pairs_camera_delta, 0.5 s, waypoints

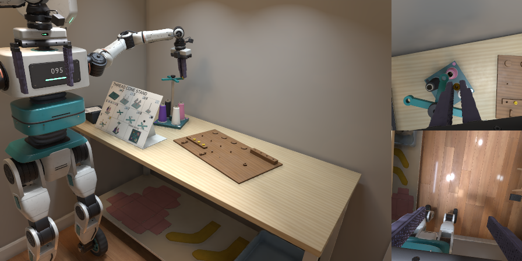R -451 -138 877, -6 92 39, -62 27 -74, 128. L -77 -339 1769, 8 85 52, 76 29 -58, 14. Base. Camera 701, 6 -92 -39

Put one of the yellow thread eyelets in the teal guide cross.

R: position x=+0 y=+0 z=+0 | L: position x=-8 y=-17 z=+27 rotation rx=+0.6 ry=-1.7 rz=-0.7 grip=-14 | base forward=+0 left=+0 turn_left=+0.0
